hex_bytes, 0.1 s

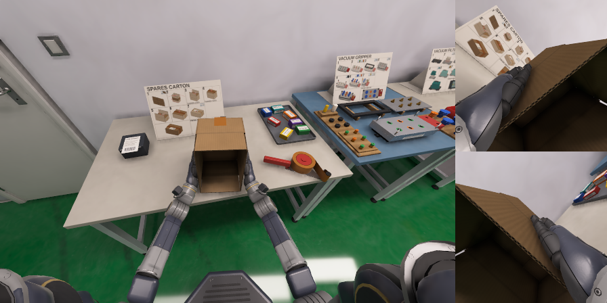R 5 531 442, -90 -10 43, 44 -18 88, 29, tips 56 104 74, 27 144 96, 4 154 102, -18 145 98, -40 122 85. L -65 531 441, 86 -9 50, 51 17 -84, 30, tips 55 -104 74, 27 -143 97, 4 -153 102, -18 -145 97, -40 -123 85. Base. Head -3 47. Camera 1426, 0 73 68, 100 0 0

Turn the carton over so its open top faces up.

83D7FB8048157CC85EB138008008008008008008008008008008008008008008008437FC8068037CE79DB0B800800800800800800800800800800800800800800800800800800800800
